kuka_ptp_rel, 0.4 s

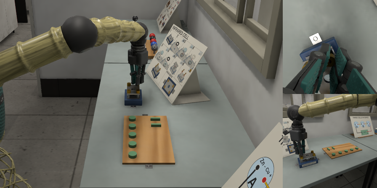R joints 115 1 67 78 -60 -75 -159, 754 228 85, 0 1 -100, 74 -68 0, 12. Torso joints 468. Camera 681 -1275 728, 6 90 -43, 100 -5 2

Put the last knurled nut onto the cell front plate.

PTP_REL {A1 -0.08, A2 0.01, A3 -0.11, A4 0.08, A5 -0.06, A6 0.16, A7 0.03}
GRIP(0.0)
